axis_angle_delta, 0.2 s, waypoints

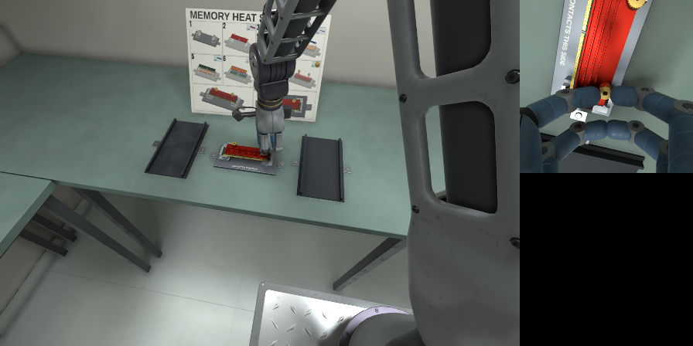R 727 259 40, -1 0 -100, 95 32 -1, 8, tips 19 -12 131, 18 12 131, -18 6 129, -18 -6 130. Camera 272 202 546, 58 10 -81, 17 -98 0

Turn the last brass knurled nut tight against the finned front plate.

position: -0.9 0.1 0.0; rotation: -0.01 0.00 -1.00 29.5; gripper: 0.0; thumb: 0.0 0.6 -0.3; index: 0.0 -1.0 -0.6; middle: 0.0 -0.7 -0.4; ring: 0.0 0.6 -0.3
